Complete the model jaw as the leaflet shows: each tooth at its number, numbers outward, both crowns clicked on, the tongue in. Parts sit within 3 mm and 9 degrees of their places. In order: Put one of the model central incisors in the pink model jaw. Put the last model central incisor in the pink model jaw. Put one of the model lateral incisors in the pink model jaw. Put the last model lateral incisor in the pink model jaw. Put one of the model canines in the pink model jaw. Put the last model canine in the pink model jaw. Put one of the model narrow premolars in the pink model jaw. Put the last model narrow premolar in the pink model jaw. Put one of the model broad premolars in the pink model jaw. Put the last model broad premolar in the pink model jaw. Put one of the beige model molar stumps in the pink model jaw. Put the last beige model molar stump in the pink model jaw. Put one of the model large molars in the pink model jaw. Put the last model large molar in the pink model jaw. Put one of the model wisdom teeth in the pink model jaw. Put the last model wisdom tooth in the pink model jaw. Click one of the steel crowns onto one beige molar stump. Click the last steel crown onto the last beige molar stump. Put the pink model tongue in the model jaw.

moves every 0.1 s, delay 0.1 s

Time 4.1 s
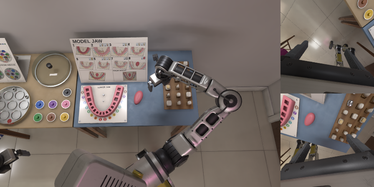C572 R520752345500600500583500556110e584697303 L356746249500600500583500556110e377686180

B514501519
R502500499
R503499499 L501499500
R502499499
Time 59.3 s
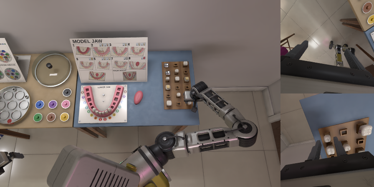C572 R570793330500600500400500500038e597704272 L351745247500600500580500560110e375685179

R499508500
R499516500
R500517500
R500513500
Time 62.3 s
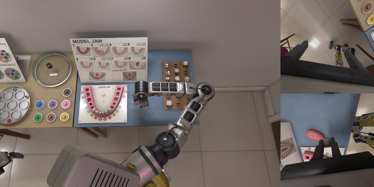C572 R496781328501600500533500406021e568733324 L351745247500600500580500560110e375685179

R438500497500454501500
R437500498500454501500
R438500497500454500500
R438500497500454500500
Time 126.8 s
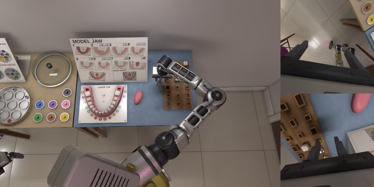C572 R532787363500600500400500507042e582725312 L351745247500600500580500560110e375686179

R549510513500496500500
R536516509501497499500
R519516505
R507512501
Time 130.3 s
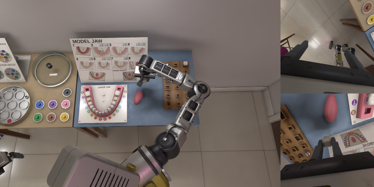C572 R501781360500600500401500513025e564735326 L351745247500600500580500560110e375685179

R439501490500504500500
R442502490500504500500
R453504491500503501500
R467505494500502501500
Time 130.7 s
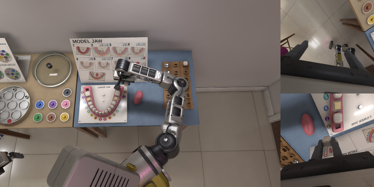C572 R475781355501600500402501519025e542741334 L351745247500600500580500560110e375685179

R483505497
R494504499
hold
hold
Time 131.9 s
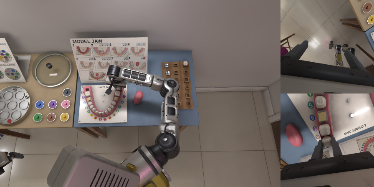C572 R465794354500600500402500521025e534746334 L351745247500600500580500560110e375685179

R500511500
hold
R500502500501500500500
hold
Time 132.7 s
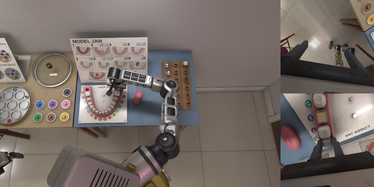C572 R465797354500600500402500521035e534748334 L351745247500600500580500560110e375685179

hold
R500498500
R500491500
R501481501
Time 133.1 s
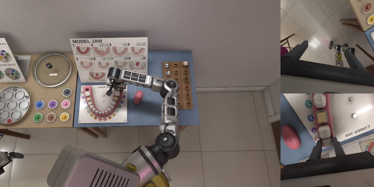C572 R465797354500600500402500521033e534748334 L351745247500600500580500560110e375685179

R506468503
R515460506499499500509
R532468512499498500500
R547482519500498499500
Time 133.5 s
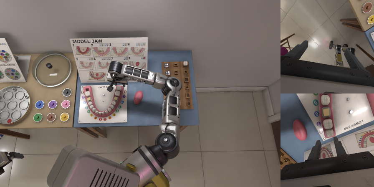C572 R470782356499600500402499520042e537743335 L351745247500600500580500560110e375685179

R557492523500497499500
R560498524500496500500
R562500525500496500500
R562501525500496500500
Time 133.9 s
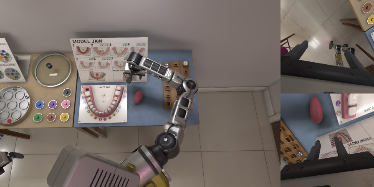C572 R495779365500600500401500515042e554738331 L351745247500600500580500560110e375685179

R562500525500497500500
R561500525500497500500
R562500525500496499500
R562500525500496499500
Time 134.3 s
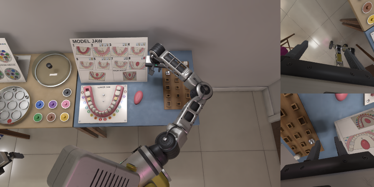C572 R523779376500600500400500510042e569733323 L351745247500600500580500560110e375685179

R561500525500496500500
R561501525500496500500
R561505525501496500500
R559511524501497499500
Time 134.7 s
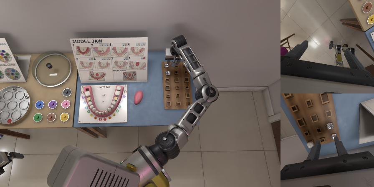C572 R550780387499600499400499504042e574730320 L351745247500600500580500560110e375685179

R549523520500497499500
R535532515
R519530508501499499500
R507521503
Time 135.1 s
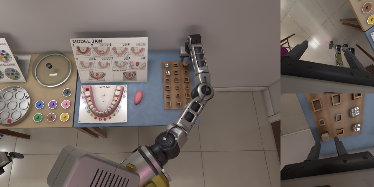C572 R570790394499600499400499501042e570732322 L351745247500600500580500560110e375685179

R500510501
R499503501
hold
hold
R500507500
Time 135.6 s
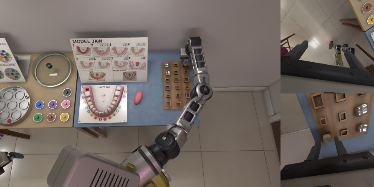C572 R570794395500600500400500500042e569734323 L351745247500600500580500560110e375685179

R500513500
R500514500
R500511500
R500506500
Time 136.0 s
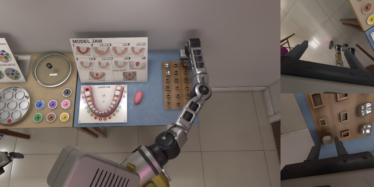C572 R570798395500600500400500500042e569736323 L351745247500600500580500560110e375685179

R499502500
hold
R500500500500500500460
R501500500500500500460
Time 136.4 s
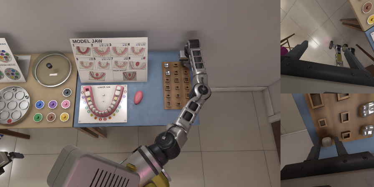C572 R570800395500600500400500500042e569736323 L351745247500600500580500560110e375685179

R500500500500500500467
hold
hold
hold
R500491500
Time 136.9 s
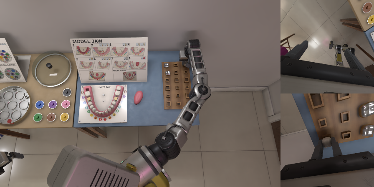C572 R570800395500600500400500500025e569736323 L351745247500600500580500560110e375685179

R499481500
R493467498500496500500
R485456496500491500500
R470453491500482500500
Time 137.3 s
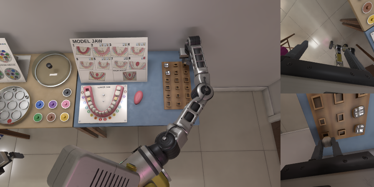C572 R568789394500600501400500496025e570733322 L351745247500600500580500560110e375685179

R454458486499474500500
R445472483499470500500
R441487482499468500500
R439496481499468501500e492502506
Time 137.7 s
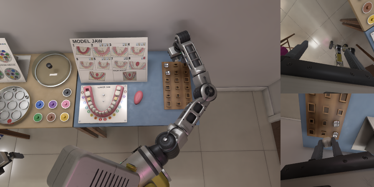C572 R548774388501600501409501458025e572730321 L351745247500600500580500560110e375685179

R438500481499470501500e488501509
R438501480499471500500e483505511
R439500480500471500500
R440500480500471501500
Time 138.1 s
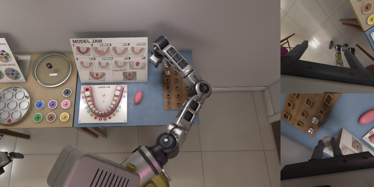C572 R521773380501600500438501422025e567731325 L351745247500600500580500560110e375685179

R440501481499471501500
R439501481499471500500
R439500480500472500500
R440500480500471500500
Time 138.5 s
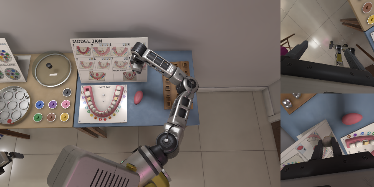C572 R494774372500600500478500403025e554734332 L351745247500600500580500560110e375685179

R440500481500470501500
R440500481500470501500
R440499482500469500500
R439500482500468500500
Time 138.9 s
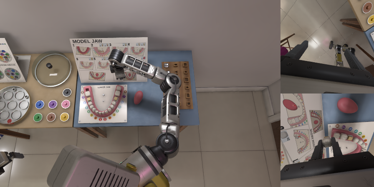C572 R467773363500600500523500403025e535736336 L351745247500600500580500560110e375685179

R439500482500466501500
R439500483500463501500
R440500484501460501500
R444500486501457501500
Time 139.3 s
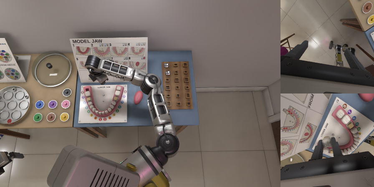C572 R440773356500600499570499429025e510734336 L351745247500600500580500560110e375685179

R449500490500455501500
R459502495500454500500
R470505500501456500500
R483514504501465501500
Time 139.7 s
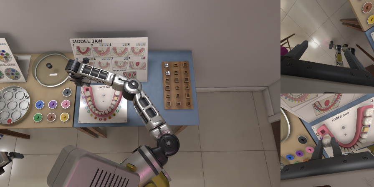C572 R420774352501600500599499490025e488729328 L351745247500600500580500560110e375685179

R493522505500475501500
R499522504500486500500
R500515501500495500500
R500507500
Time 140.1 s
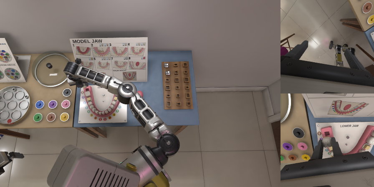C572 R417782354500600500598500522025e482730324 L351745247500600500580500560110e375685179

hold
hold
hold
R500509500
R500517500
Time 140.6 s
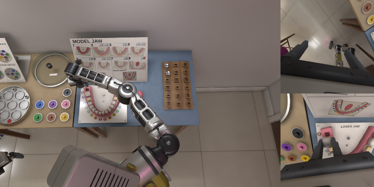C572 R417783354500600500598500522025e482731324 L351745247500600500580500560110e375685179

R500520499
R500518500
R500517500
R500515500
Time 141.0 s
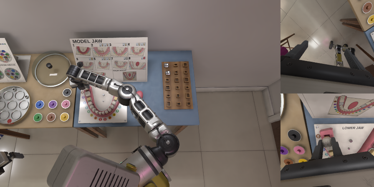C572 R417791354500600500598500521025e482735323 L351745247500600500580500560110e375685179

R500512500
R500510500
R500507500
hold
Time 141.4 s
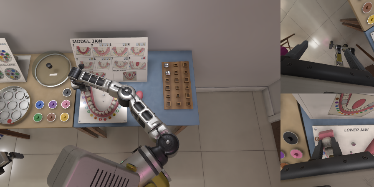C572 R417797354500600500598500522025e481738322 L351745247500600500580500560110e375685179

hold
R500501500500500500510
R500501500500500500508
hold
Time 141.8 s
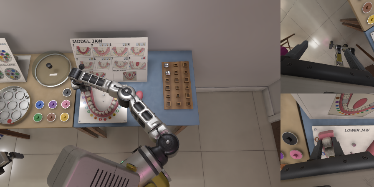C572 R417798354500600500598500522035e481738322 L351745247500600500580500560110e375685179

hold
R500495500
R500487500
R502475501
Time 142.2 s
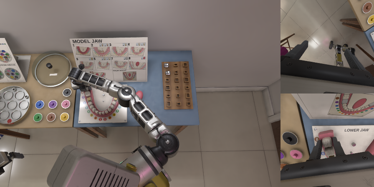C572 R417796354500600500598500521033e482738322 L351745247500600500580500560110e375685179

R507463502
R521463506500501500508
R537473511500503500500
R551486515499504500500
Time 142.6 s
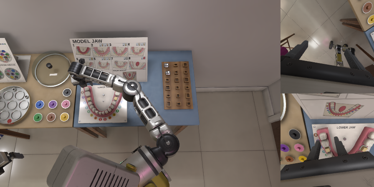C572 R423782355500600501598500520041e488732327 L351745247500600500580500560110e375685179

R559495515499504499500e558509520
R563500514499504499500e560510515
R563501514500504500500
R564501513500503500500
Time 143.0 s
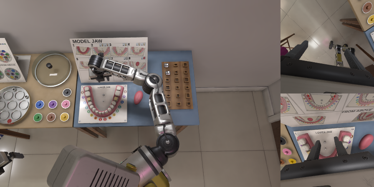C572 R449779362500600501599500514041e512734336 L351745247500600500580500560110e375685179

R564501513499503499500
R563501513499504499500
R563502513499504499500
R563501513500503500500
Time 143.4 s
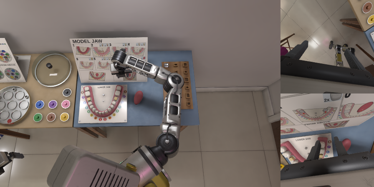C572 R476779367500600500600500509041e538735336 L351745247500600500580500560110e375685179

R563500514500503500500
R562500515499504500500
R561500516499504499500
R561500518500504499500
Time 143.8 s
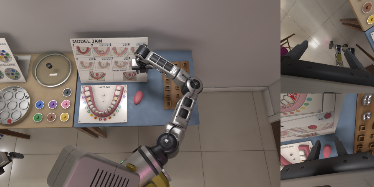C572 R504779373500600500600500504041e559732330 L351745247500600500580500560110e375685179

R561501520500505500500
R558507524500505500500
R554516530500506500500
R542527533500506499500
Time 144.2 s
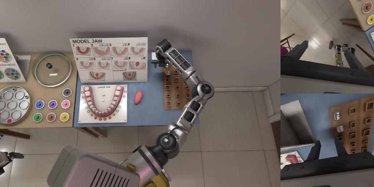C572 R530782383499600500600501497041e570730323 L351745247500600500580500560110e375685179

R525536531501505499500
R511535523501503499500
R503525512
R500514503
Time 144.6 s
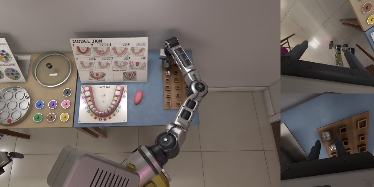C572 R541795394500600500599500490041e565734326 L351745247500600500580500560110e375685179

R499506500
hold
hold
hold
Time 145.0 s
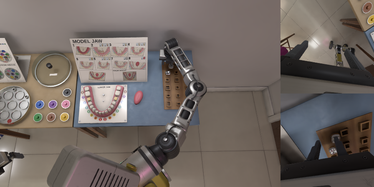C572 R541798394500600500599500490041e564735326 L351745247500600500580500560110e375685179

R506496497500501500496
R513493495500502500500
R515496494
R513500495500501501500
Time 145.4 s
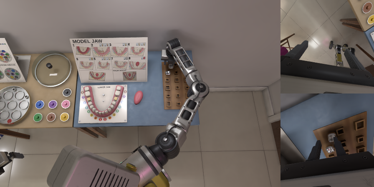C572 R544796393501600500599500488037e566734325 L351745247500600500580500560110e375685179

R508503497
R503504499
R500503500
R499502500
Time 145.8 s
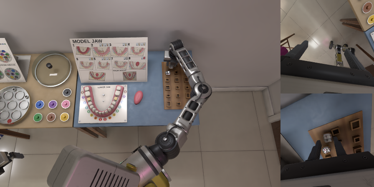C572 R547797392500600500599500488037e569734323 L351745247500600500580500560110e375685179

R500501500
hold
hold
R500500500
R500501500500500500505
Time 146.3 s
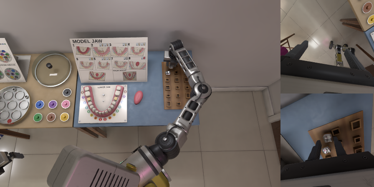C572 R547798392500600500599500488037e569734323 L351745247500600500580500560110e375685179

R501504500
R502507500
R501509499
R500508500
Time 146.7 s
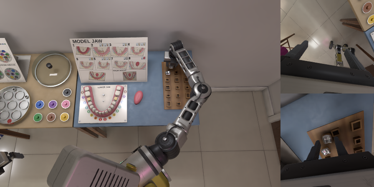C572 R547800392500600500599500488042e569734323 L351745247500600500580500560110e375685179

R496505501
R492502501
R491500501
R491499501
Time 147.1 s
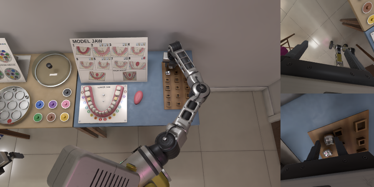C572 R545802392500600500599500488042e568735324 L351745247500600500580500560110e375685179

R492499501
R493500500
R499499500
R505497499
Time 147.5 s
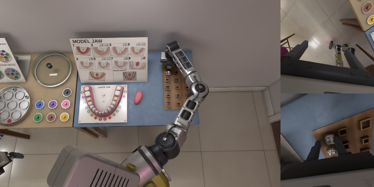C572 R542801392500600500599500488042e566736325 L351745247500600500580500560110e375685179

R506495500
R502496500
hold
R501499500
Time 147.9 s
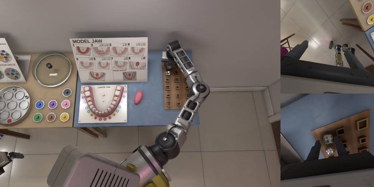C572 R544800392500600500599500488042e567735324 L351745247500600500580500560110e375685179

hold
hold
R501502500
R502504499
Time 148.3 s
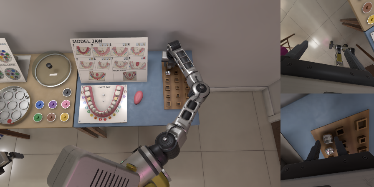C572 R544800392500600500599500488042e567735324 L351745247500600500580500560110e375685179

R502505499
R501504500
R496503501
R493501501
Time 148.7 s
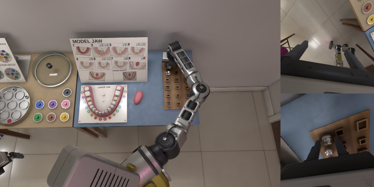C572 R545801392500600500599500488042e567735324 L351745247500600500580500560110e375685179

R493500501
R495500500
R496500500
hold
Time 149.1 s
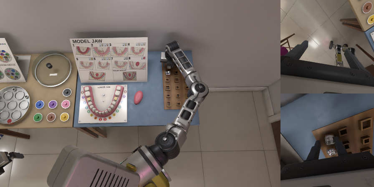C572 R542801392500600500599500488042e566736325 L351745247500600500580500560110e375685179

R502499500
R506497499
R506495499
R502496500
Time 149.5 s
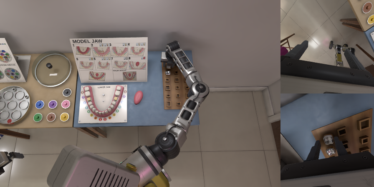C572 R543800392500600500599500488042e567735325 L351745247500600500580500560110e375685179

R500497500
R500499500
hold
hold
R501506500500500500496
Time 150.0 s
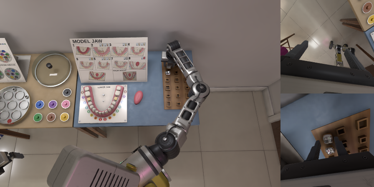C572 R543799392500600500599500488042e567735324 L351745247500600500580500560110e375685179

R501511500
R501512500
R500509500
R500505500
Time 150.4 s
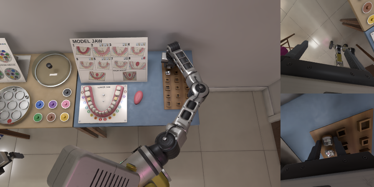C572 R544803392500600500599500488038e567736325 L351745247500600500580500560110e375685179

R500502500
hold
R500500500500500500462
hold
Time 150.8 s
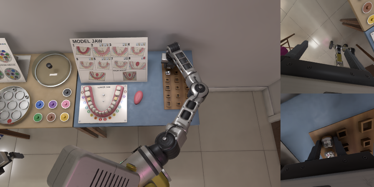C572 R544804392500600500599500488038e566736325 L351745247500600500580500560110e375685179

hold
hold
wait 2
R499492500
R498482499
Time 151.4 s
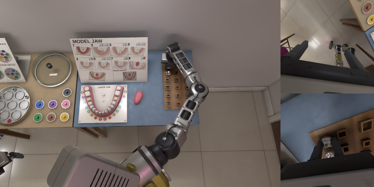C572 R544804392500600500599500488029e566736325 L351745247500600500580500560110e375685179

R491467496500499500500
R481455491500498500500
R465453483499497500500
R452459477499496500500
